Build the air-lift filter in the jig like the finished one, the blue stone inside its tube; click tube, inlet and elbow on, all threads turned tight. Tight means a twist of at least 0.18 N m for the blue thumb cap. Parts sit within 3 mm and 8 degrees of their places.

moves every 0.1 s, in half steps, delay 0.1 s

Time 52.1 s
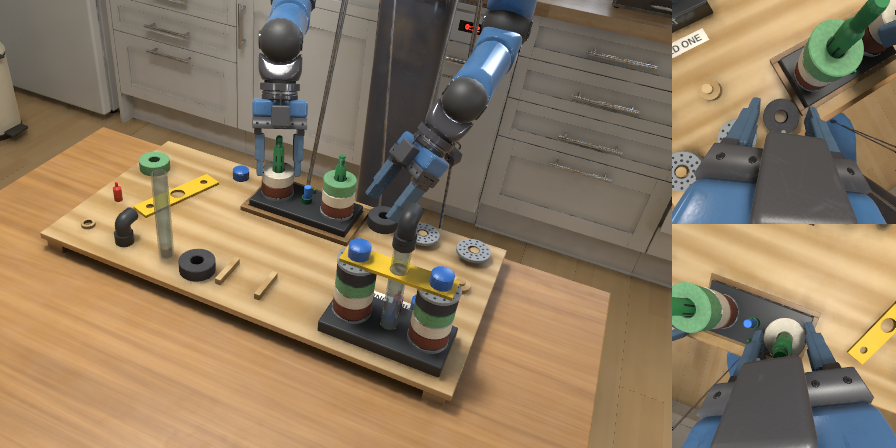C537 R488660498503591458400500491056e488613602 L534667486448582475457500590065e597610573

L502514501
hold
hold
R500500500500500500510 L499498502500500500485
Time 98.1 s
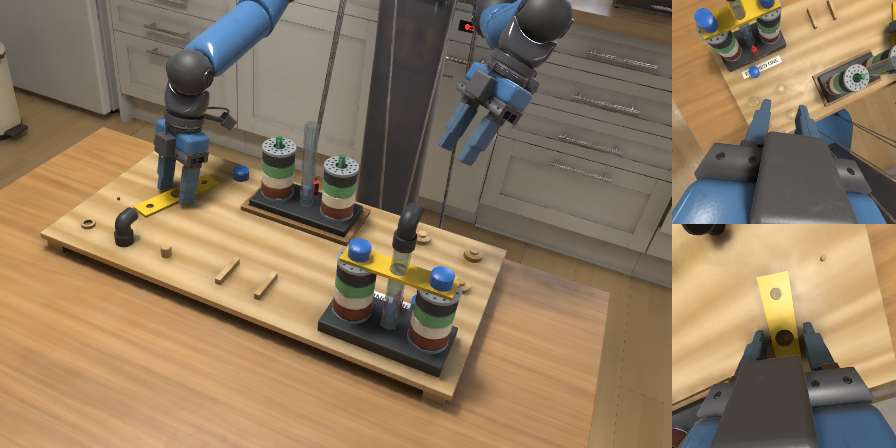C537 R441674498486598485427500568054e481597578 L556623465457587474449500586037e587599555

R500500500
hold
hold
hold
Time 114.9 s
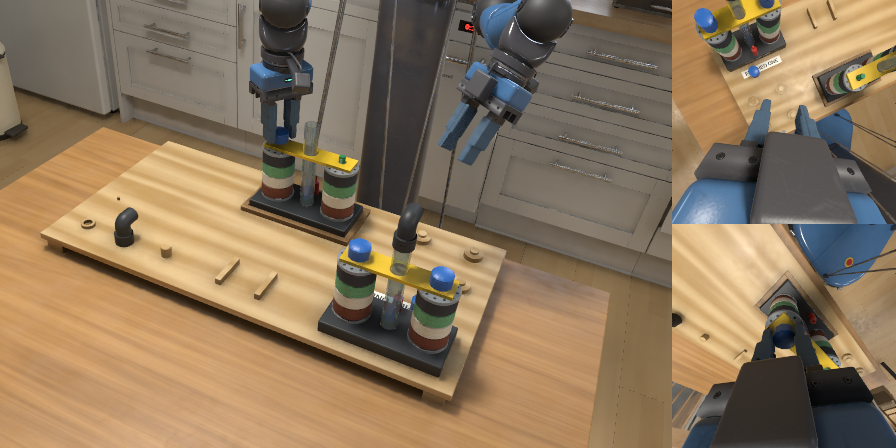C537 R487641500500600500589500545031e488598578 L556623465457587474449500586037e587599555

R502502501500536500500
R502502501500514500500
hold
R500500500
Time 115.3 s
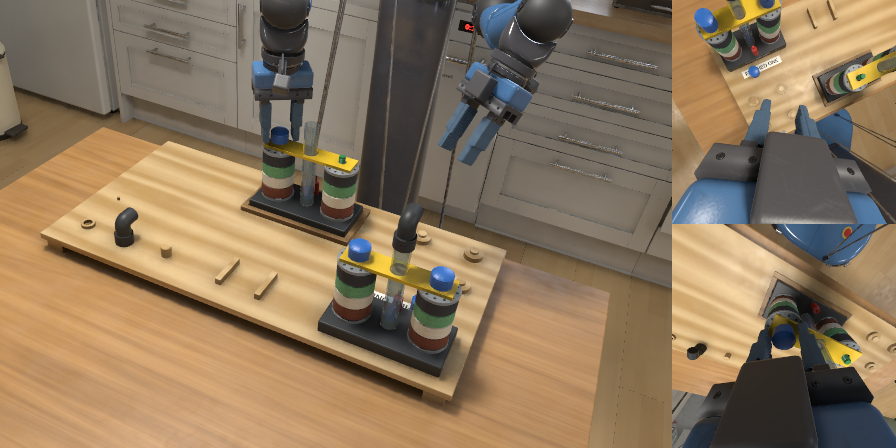C537 R488641500500600500598500521039e488598578 L556624465457587474449500586037e587599555

hold
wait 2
R500500500500456500500
R500500500500410500500
R500500500500392500500
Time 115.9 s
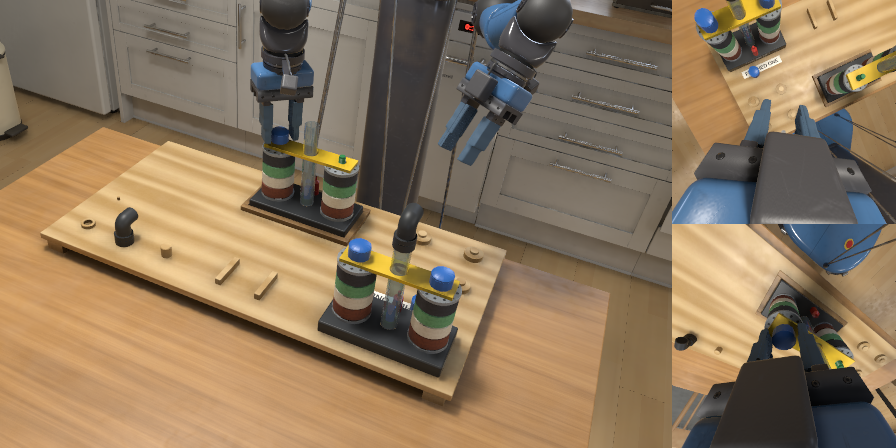C537 R488641500500600500590500544039e488598578 L556623465457587474449500586037e587599555

R500498500500392500500
R500498500500392500500
R500500500500392500500
R500500500500392500500
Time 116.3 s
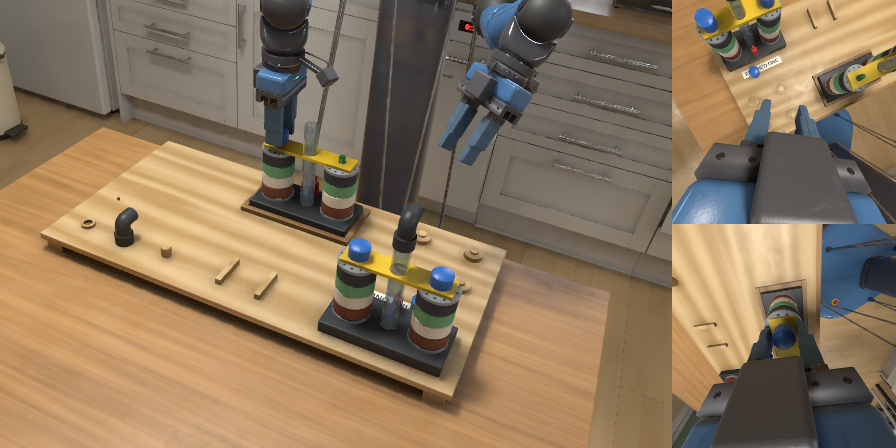C537 R488641499500600500529500596039e488598578 L556623465457587474449500586037e587599555

R499500502500392500500
R499500502500392500500
R500500500502392501500
R500498500502392501500
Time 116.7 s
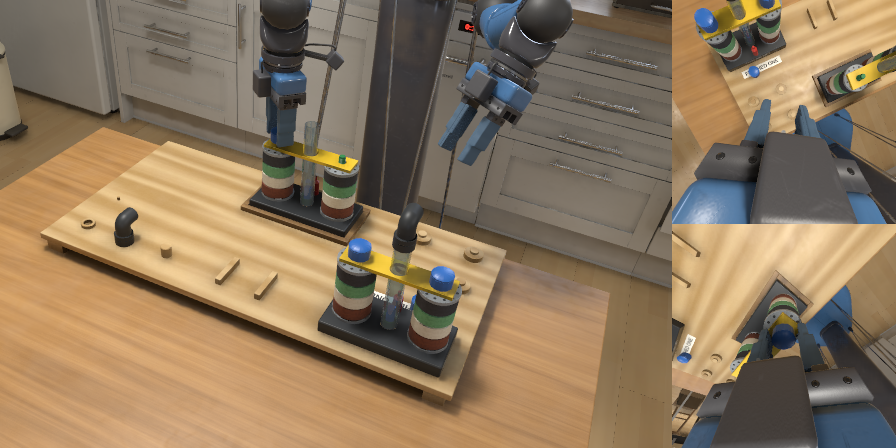C537 R488641500500600500449500586039e488598578 L556623465457587474449500586037e587599555

R500498500500392500500
R500500500501392498500
R500500500500392500500
R500500500500392500500
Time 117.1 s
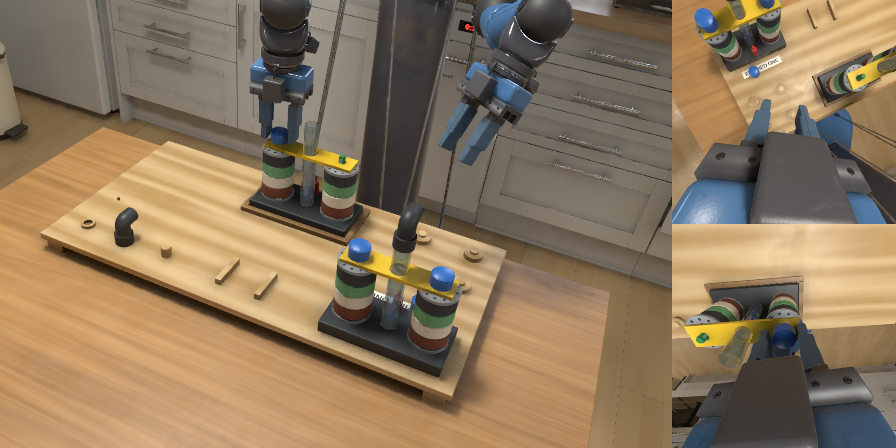C537 R488641500500600500402500521039e488598578 L556624465457587474449500586037e587599555

R502500501500392500500
R500498500500392500500
R500500500500392500500
R500500500500392500500
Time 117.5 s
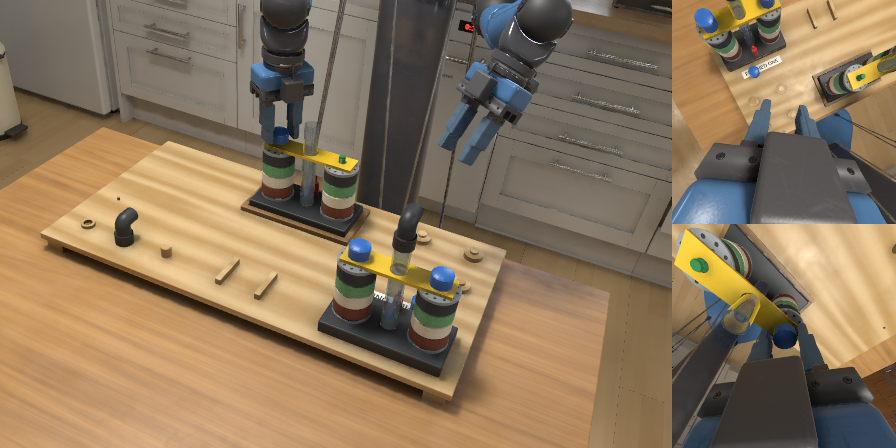C537 R488641500500600500413500451039e488598578 L556623465457587474449500586037e587599555

R500500500500392500500
R500498500500392500500
R500498500500392500500
R500500500500392500500
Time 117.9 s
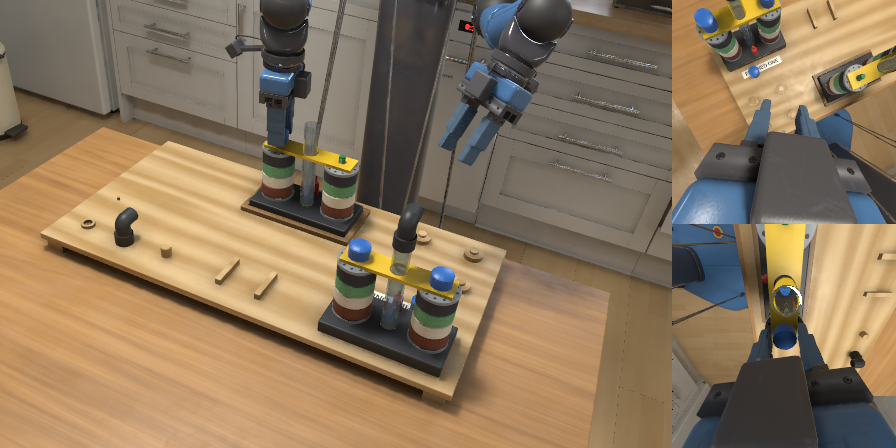C537 R488641499500600500487500401039e488598578 L556623465457587474449500586037e587599555

R500500500500392500500
R500500500500392500500
R500500500500392500500
R499500502500392500500
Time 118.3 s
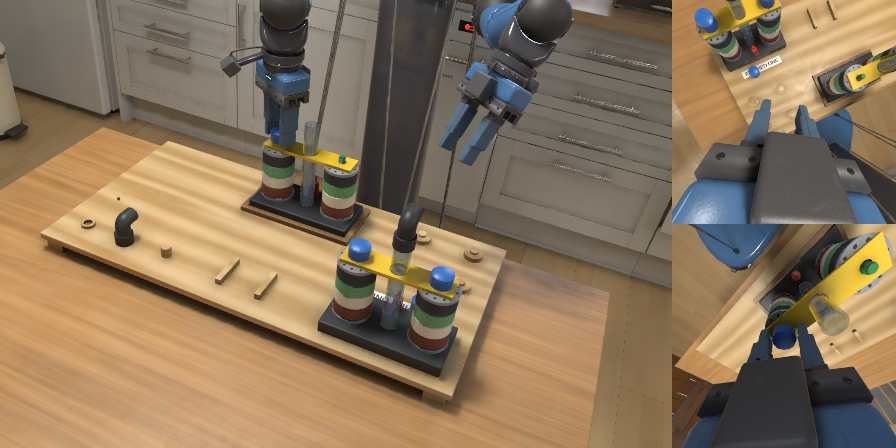C537 R488641499500600500564500423039e488598578 L556624465457587474449500586037e587599555

R499498502500398500487
R500498500500430500500
R500500500500464500500
hold
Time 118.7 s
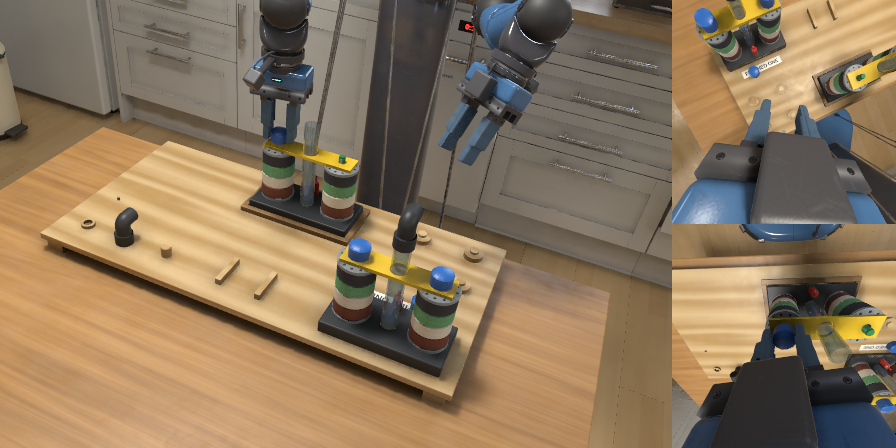C537 R488641500500600500597500475031e488598578 L556623465457587474449500586037e587599555

hold
R502500501500500500500
hold
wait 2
R500500500500546500500
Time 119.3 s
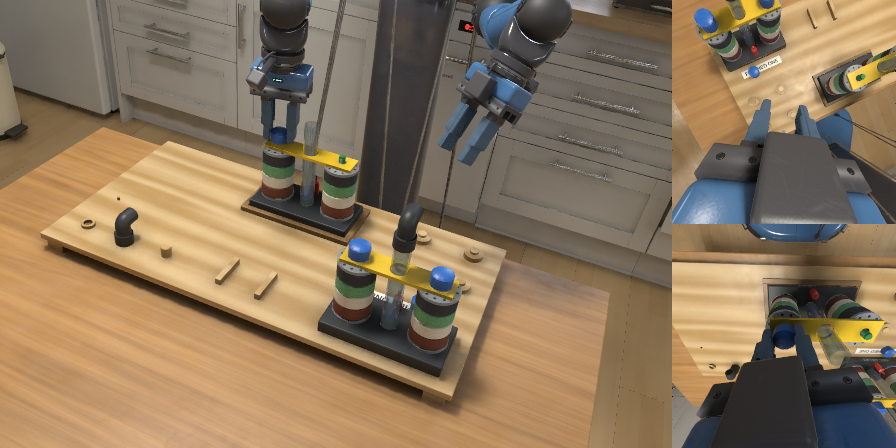C537 R488641500500600500598500478031e488598578 L555624465457587475449500586037e587599555

R500500500500592500500
R500500500500606500500
R500500500500608500500
R500500500500610500500
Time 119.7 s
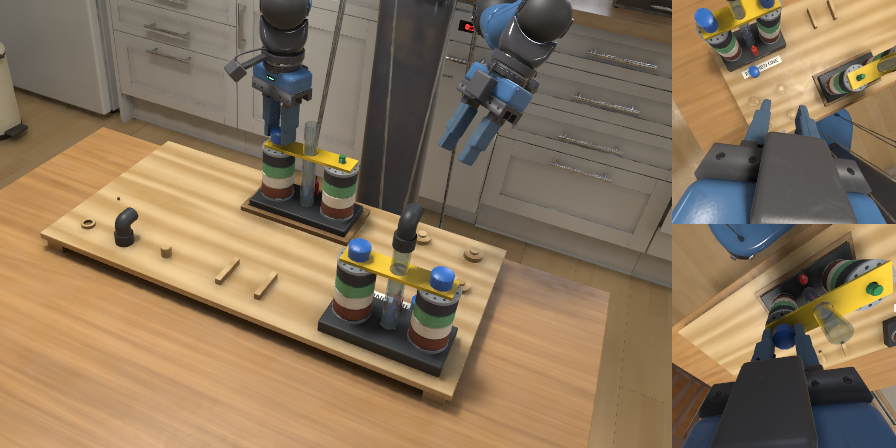C537 R488641500500600500565500424031e488598578 L556624465457587474449500586037e587599555

R500500500500608500500
R500500500500608500500
R500500500500608500500
R499500502500608500500
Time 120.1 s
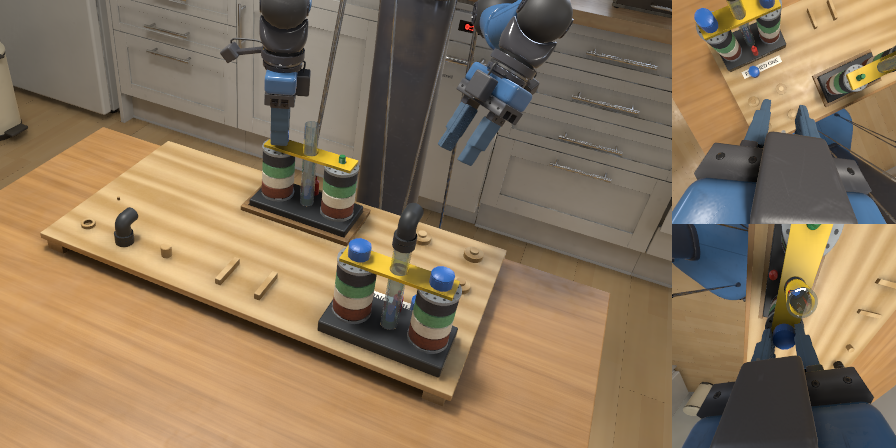C537 R488641499500600500488500401031e488598578 L556624465457587474449500586037e587599555

R499500502500608500500
R499500502500608500500
R499500502500608500500
R499500502502608501500
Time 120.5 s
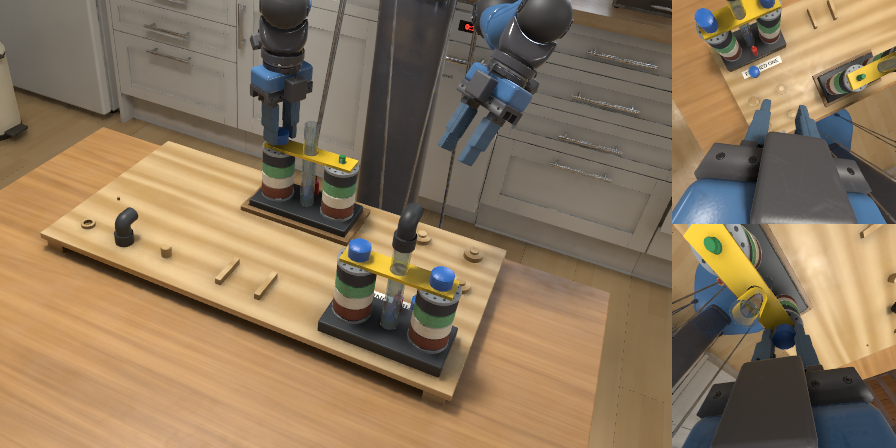C537 R488641499500600500419500442031e488598578 L556624464457587475449500586037e587599555

R501500502502608501500
R501500502500610500500
R501500502500608500500
R501500502500608500500
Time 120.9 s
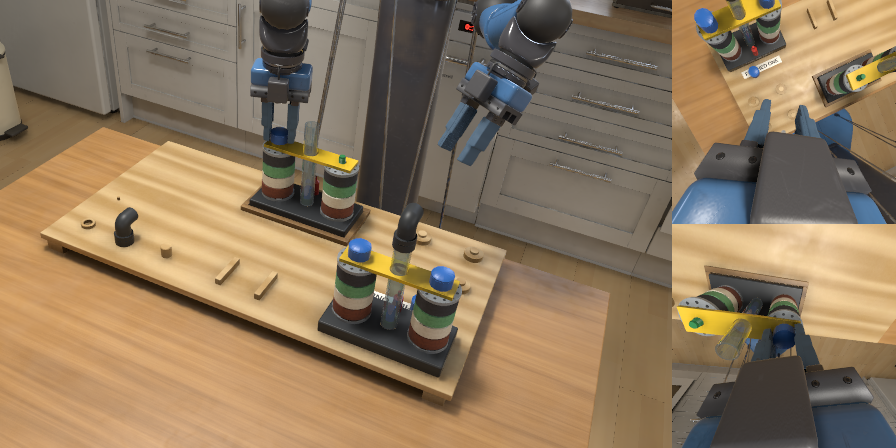C537 R488641499500600500401500510031e488598578 L555624464457587475449500586037e587599555

R501500502500608500500
R501500502502608501500
R501500502502608501500
R502500501500608500500
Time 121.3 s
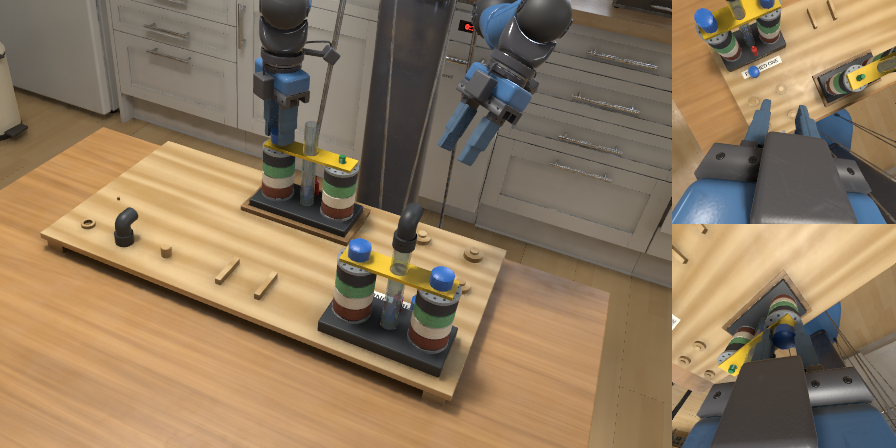C537 R487641499500600500448500586031e488598578 L555624465457587475449500586037e587599555

R502500501500608500500
R502500501500608500500
R502500501500608500500
R502500501500608500500
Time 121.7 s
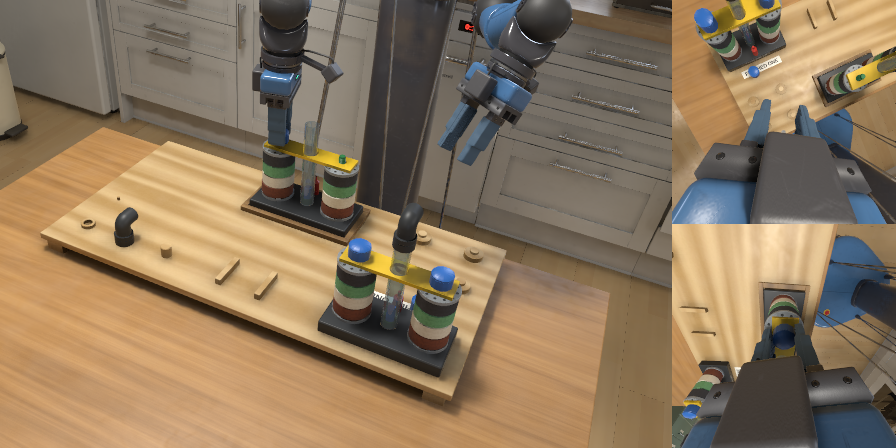C537 R487641500500600500528500596031e488598578 L555623465457587474449500586037e587599555

R502500501500608500500
R502500501500608500500
R502500501500602500510
R502500501500572500508
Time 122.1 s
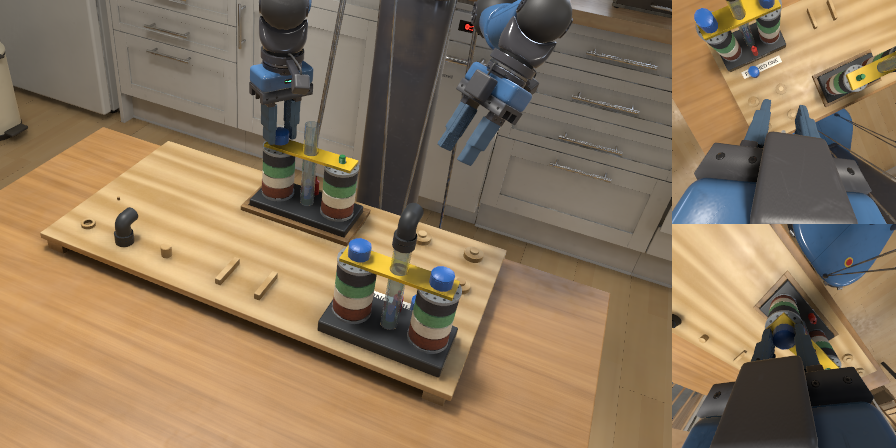C537 R488641500500600500589500545031e488598578 L555623465457587474449500586037e587599555

R502500501500536500500
R500500500500512500500
hold
hold
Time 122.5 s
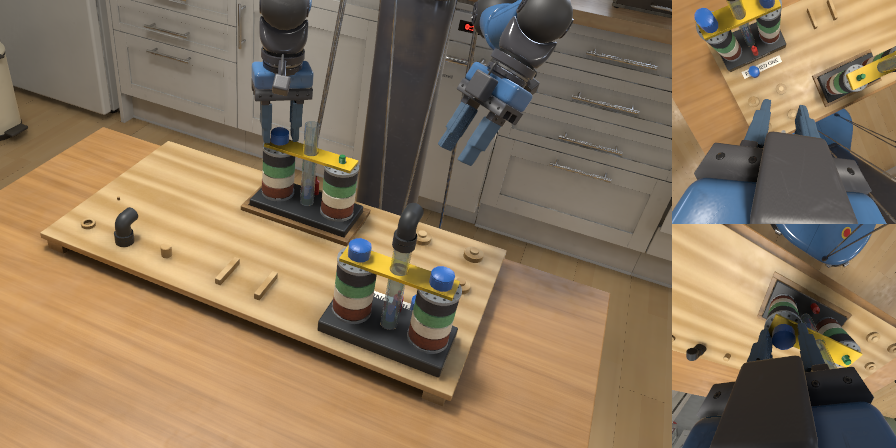C537 R488642500500600500598500522039e488598578 L556624465457587474449500586037e587599555

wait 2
R500500500500454500500
R500500500500410500500
R500500500500394500500
R500500500500392500500
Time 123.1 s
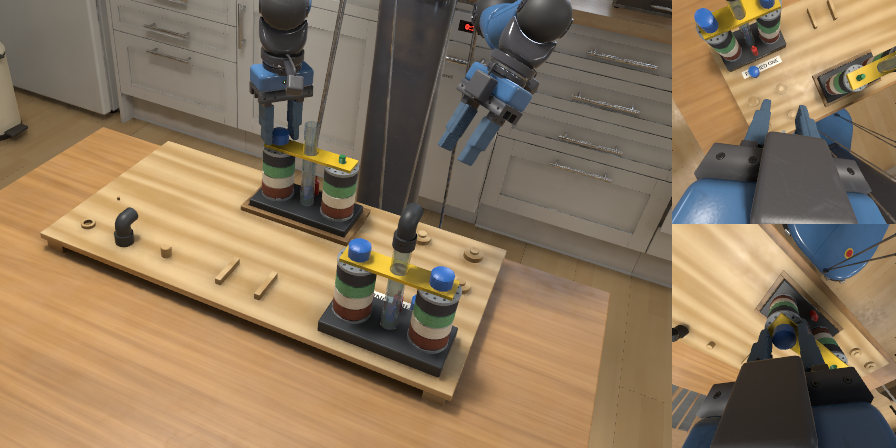C537 R488642500500600500585500553039e488598578 L556624465457587474449500586037e587599555

R500498500500392500500
R500498500500392500500
R500500500500392500500
R502500501500392500500
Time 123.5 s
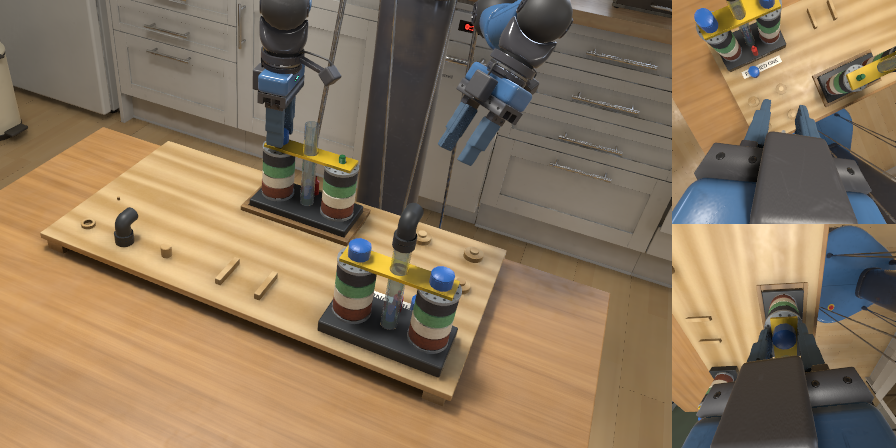C537 R488641500500600500519500598039e488598578 L556624465457587474449500586037e587599555

R502500501500392500500
R500500500500392500500
R500500500500392500500
R499500502500392500500
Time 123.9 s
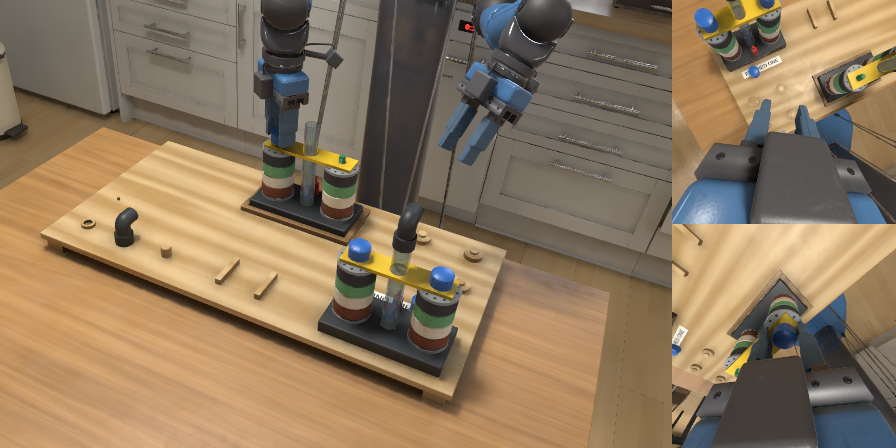C537 R488642499500600500441500580039e488598578 L556624465457587474449500586037e587599555

R500500500500392500500
R500498500500392500500
R500498500502392501500
R500500500502392501500
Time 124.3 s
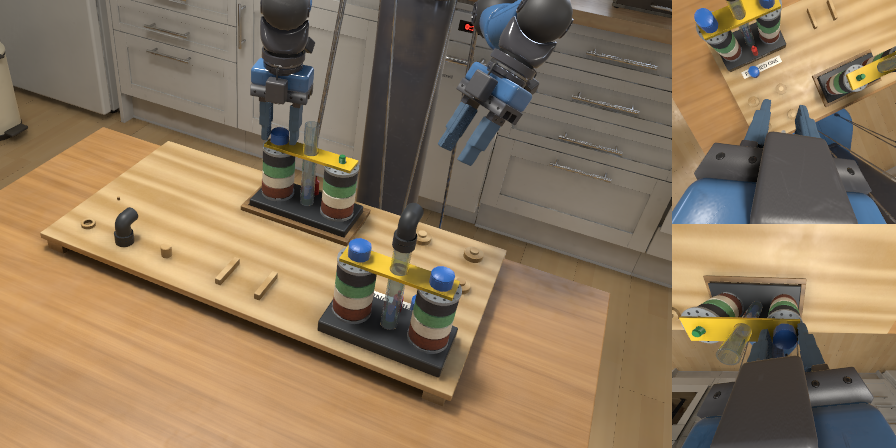C537 R488642500500600500401500511039e488598578 L556623465457587474449500586037e587599555

R500500500500392500500
R500500500500392500500
R500500500500392500500
R500498500500392500500
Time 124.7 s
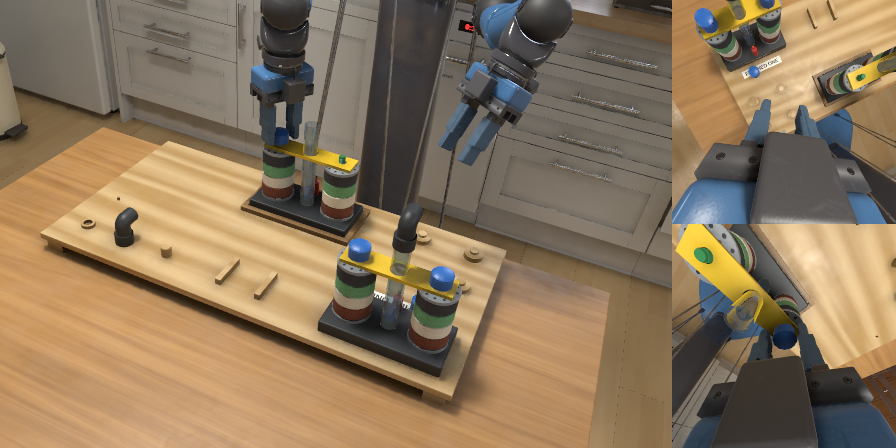C537 R488642500500600500424500435039e488598578 L556624465457587475449500586037e587599555

R499498502500392500500
R500500500500392500500
R500500500500392500500
R500500500500392500500
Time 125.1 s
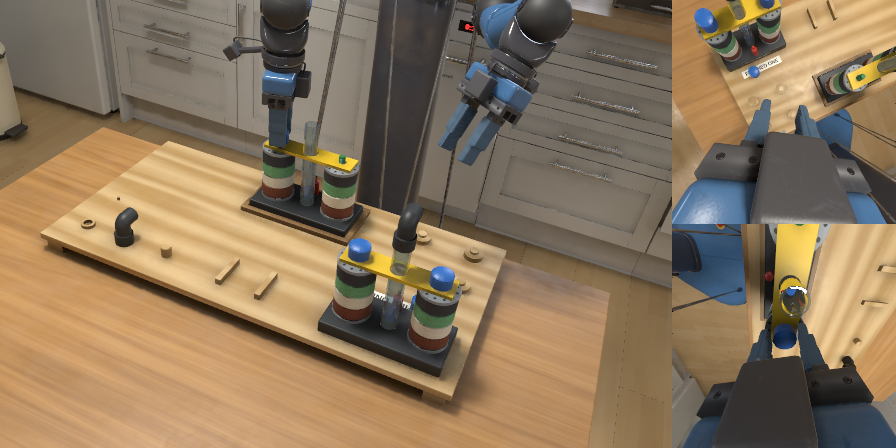C537 R488642500500600500497500400039e488598578 L556624465457587474449500586037e587599555

R500500500500392500500
R500500500500392500500
R500500500500392500500
R500500500500398500487
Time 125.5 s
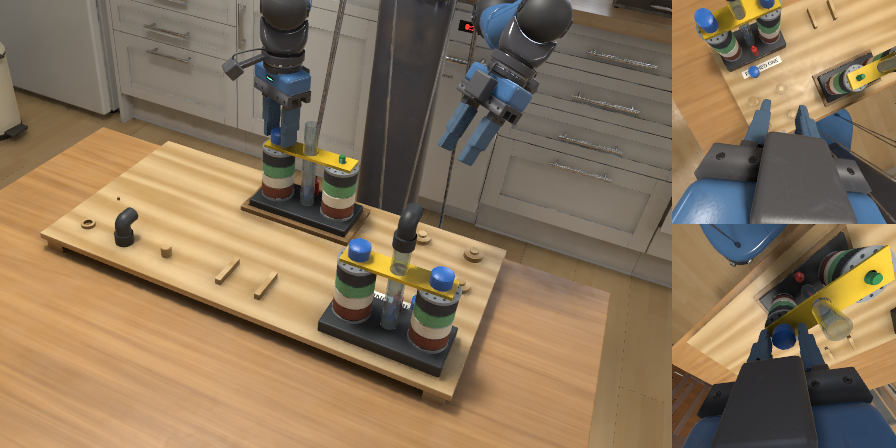C537 R488642499500600500571500430039e488598578 L556624465457587474449500586037e587599555

R500498500500430500500
R500498500500466500500
R500500500500486500500
hold
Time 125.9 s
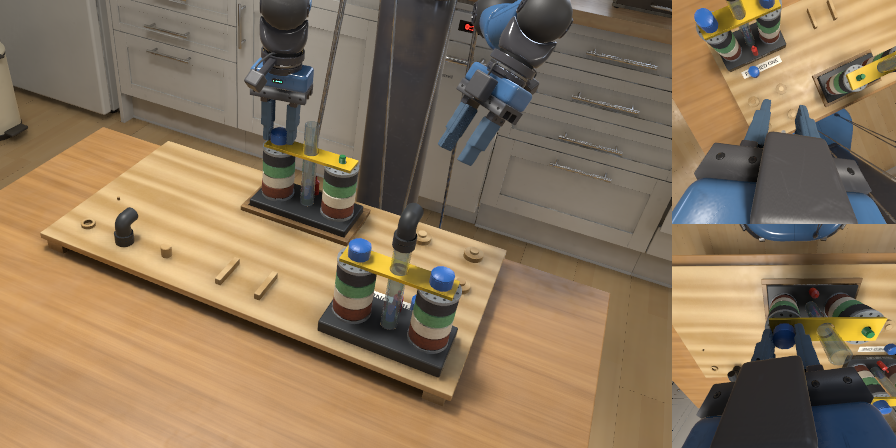C537 R488642499500600500597500477031e488598578 L556624465457587474449500586037e587599555

hold
R500500500500502500494
hold
hold
R500500500500546500500
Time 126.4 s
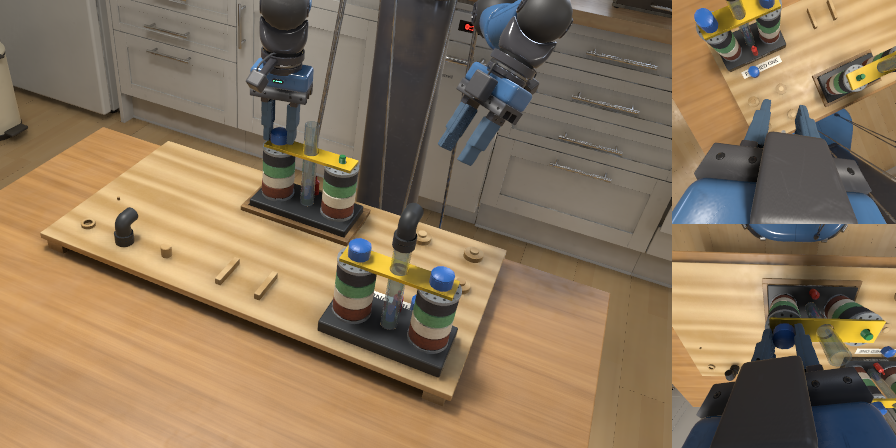C537 R488642499500600500598500478031e488598578 L556623465457587474449500586037e587599555

R500500500500592500500
R500500500500606500500
R500500500500606500500
R500500500500608500500
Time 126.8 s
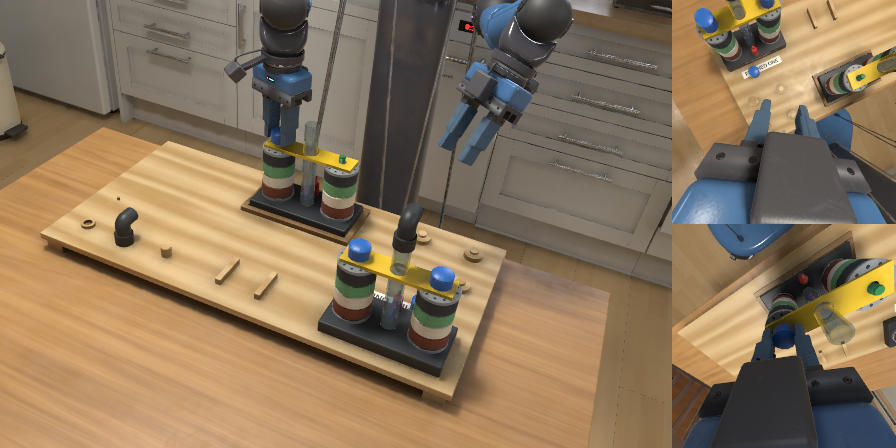C537 R488642499500600500565500424031e488598578 L556623465457587474449500586037e587599555

R500500500500608500500
R500500500500608500500
R500500500500608500500
R500500500500610500500
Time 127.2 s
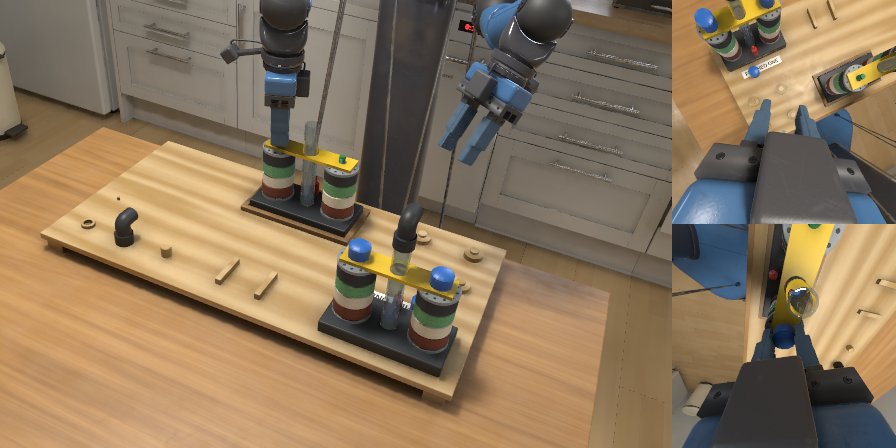C537 R488642499500600500488500401031e488598578 L556623465457587474449500586037e587599555

R500500500500610500500
R500500500500608500500
R500500500500608500500
R500500500500608500500
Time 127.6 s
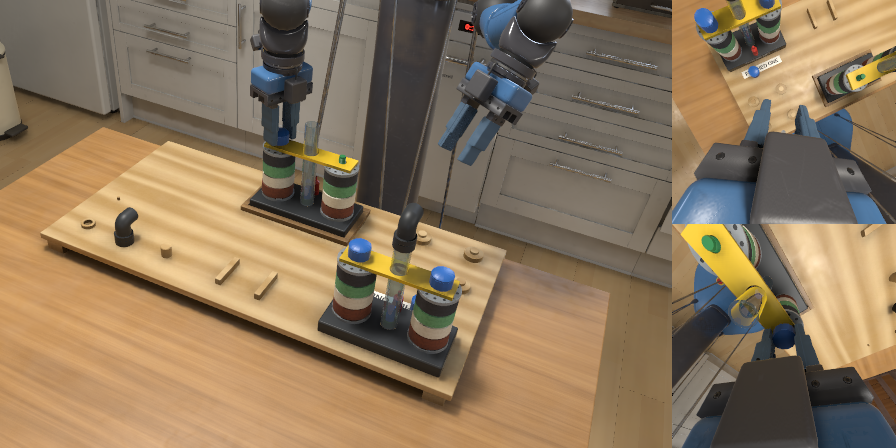C537 R488642500500600500419500442031e488598578 L556623465457587474449500586037e587599555

R500500500500608500500
R500500500500608500500
R500500500500608500500
R500500500500608500500
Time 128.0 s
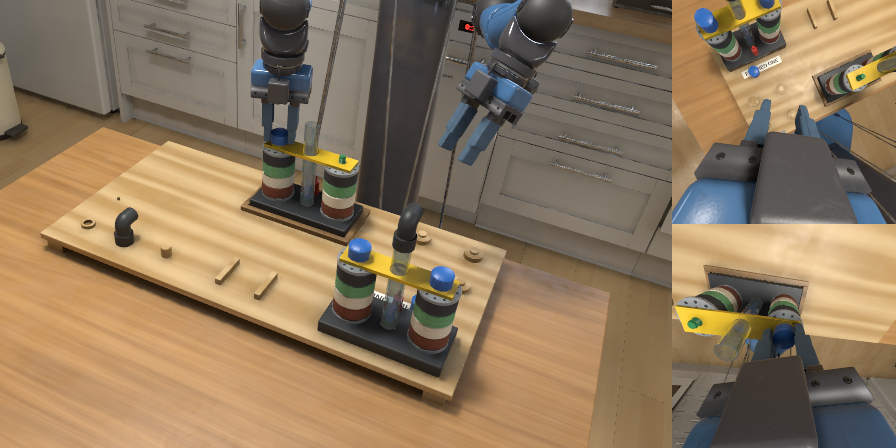C537 R488642500500600500402500520031e488598578 L556623465457587474449500586037e587599555

R500500500500608500500
R500500500500608500500
R500500500500608500500
R500500500500608500500
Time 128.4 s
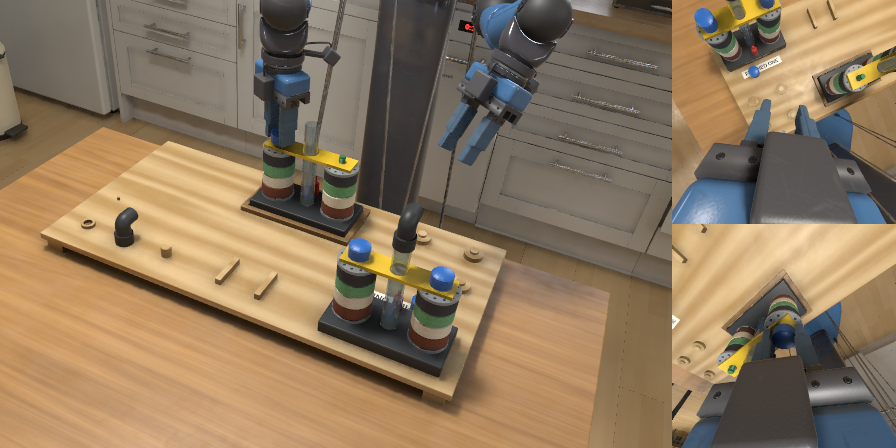C537 R488642500500600500448500586031e488598578 L556623465457587474449500586037e587599555

R500500500500608500500
R500500500500608500500
R500500500500610500500
R500500500500610500500
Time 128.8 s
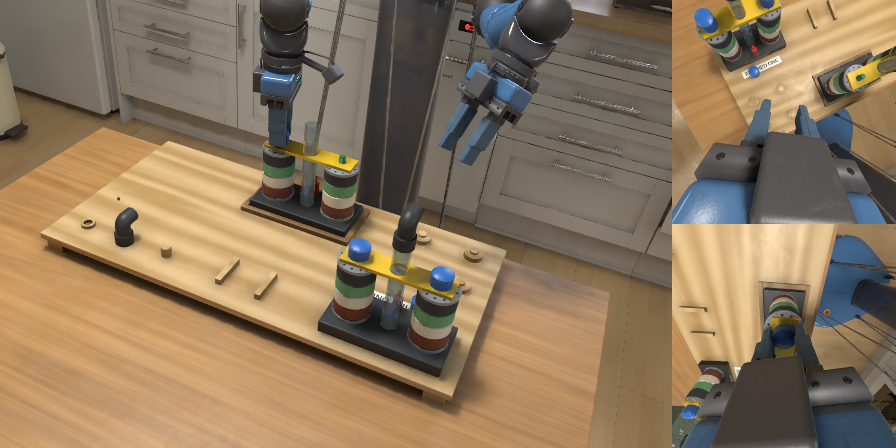C537 R488642499500600500528500596031e488598578 L556623465457587474449500586037e587599555

R500500500500608500500
R500500500500608500500
R500500500500602500510
R500500500500570500508
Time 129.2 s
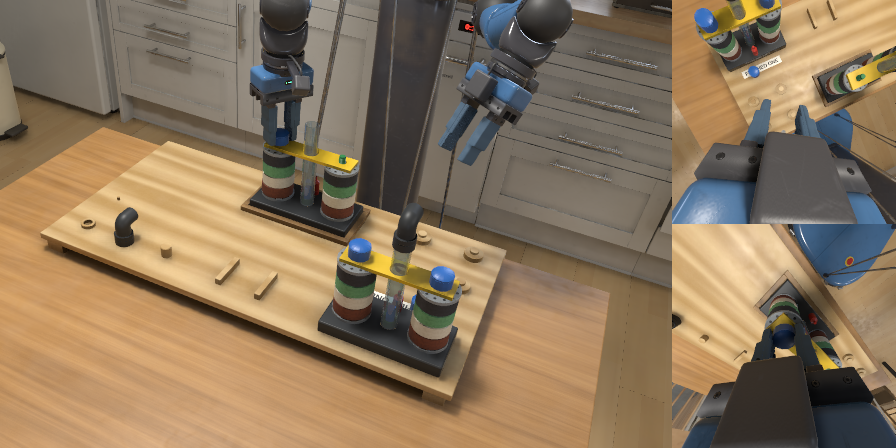C537 R488642499500600500589500545031e488598578 L556623465457587474449500586037e587599555

R500500500500536500500
hold
hold
R499500502500500500500
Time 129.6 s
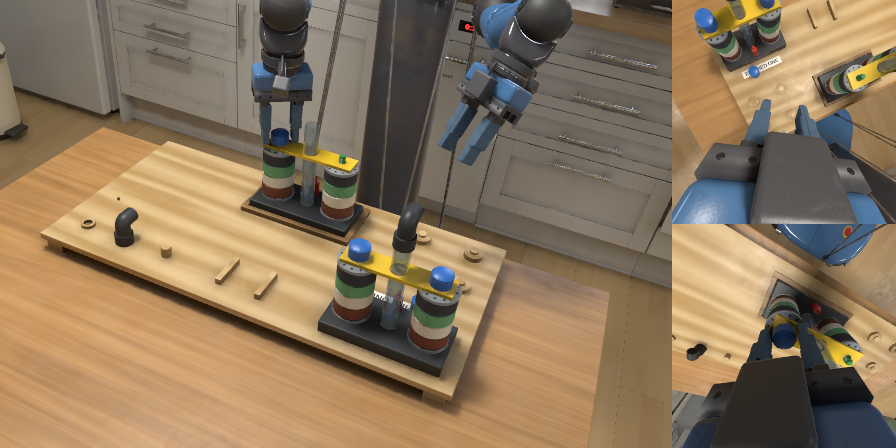C537 R488642499500600500598500521039e488598578 L556624465457587475449500586037e587599555

hold
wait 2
R502498501500454500500
R502498501500408500500
R500500500500392500500
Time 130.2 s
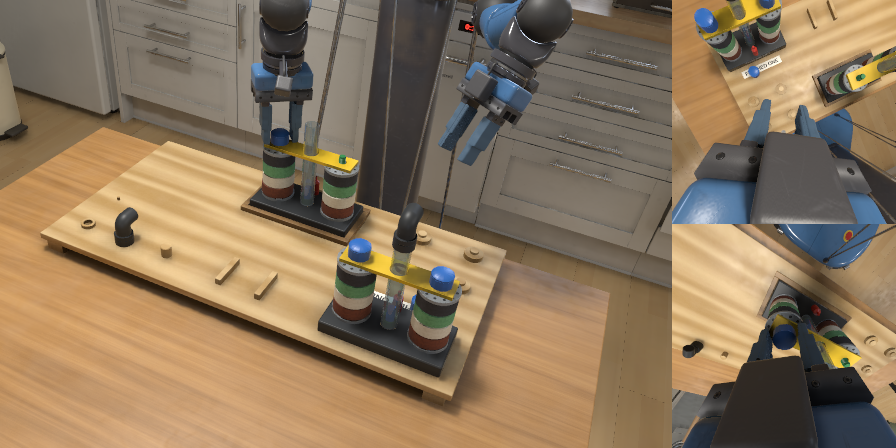C537 R488642500500600500594500535039e488598578 L556624465457587474449500586037e587599555

R500500500500392500500
R500500500500392500500
R500500500500392500500
R500500500500392500500
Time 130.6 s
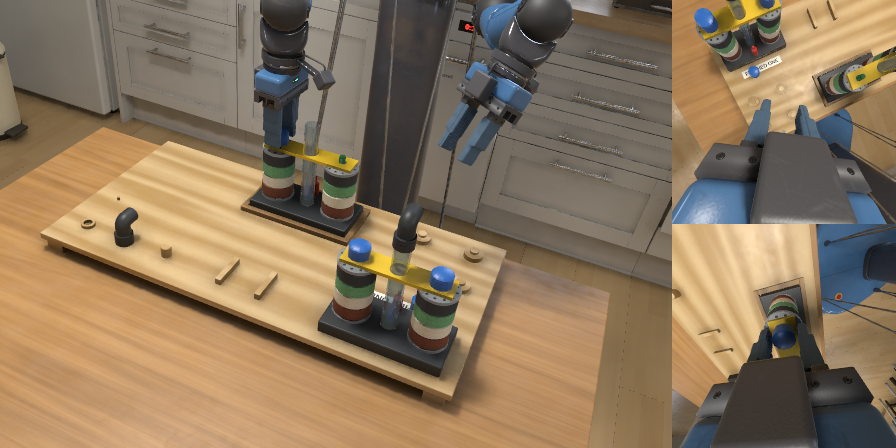C537 R488642500500600500538500592039e488598578 L556624465457587474449500586037e587599555

R500498500500392500500
R500498500500392500500
R500500500502392501500
R500500500502392501500
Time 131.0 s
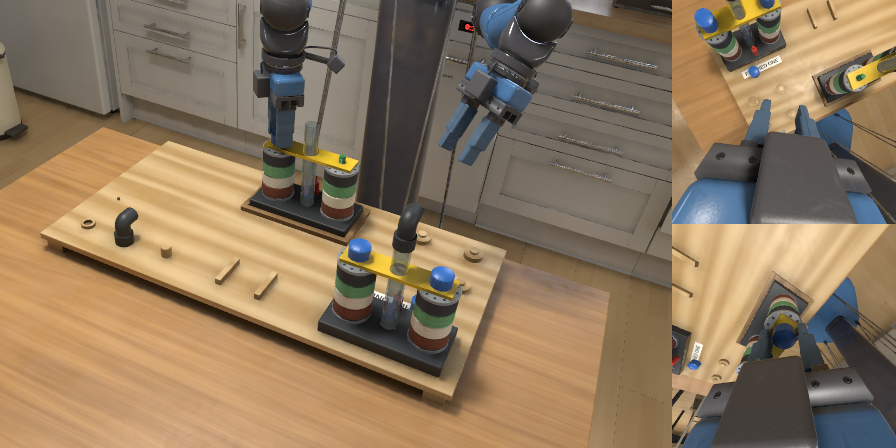C537 R488642500500600500458500591039e488598578 L556624465457587475449500586037e587599555

R500500500500392500500
R500500500500392500500
R499500502500392500500
R500498500500392500500
